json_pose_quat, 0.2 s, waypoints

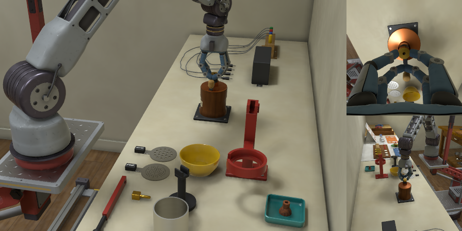R 673 497 985, 0 0 -100, 100 -8 0, 19, tips 18 -17 146, 18 17 146, -18 5 142, -18 -5 142. Camera 855 -997 1619, -19 86 -47, 98 21 0
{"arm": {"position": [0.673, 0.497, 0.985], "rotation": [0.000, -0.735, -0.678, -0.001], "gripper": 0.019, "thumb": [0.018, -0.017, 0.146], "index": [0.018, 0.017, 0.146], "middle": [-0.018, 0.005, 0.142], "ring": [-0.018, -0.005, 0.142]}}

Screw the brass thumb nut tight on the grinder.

{"arm": {"position": [0.669, 0.498, 0.985], "rotation": [0.002, -0.810, -0.587, 0.001], "gripper": 0.004, "thumb": [0.019, 0.007, 0.134], "index": [0.018, -0.018, 0.127], "middle": [-0.018, -0.017, 0.129], "ring": [-0.018, 0.018, 0.129]}}
